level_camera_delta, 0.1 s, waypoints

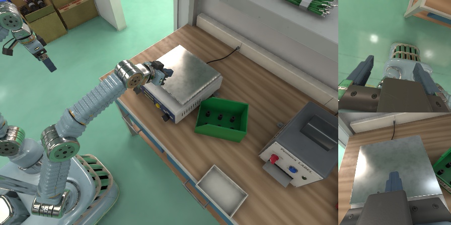R -17 618 553, 58 60 55, 69 0 -73, 0. L -566 620 629, 0 100 0, 74 0 -68, 94. Camera 806, -3 86 50, 100 3 0

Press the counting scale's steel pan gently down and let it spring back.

R500546500500500500501 L500500500500500500500
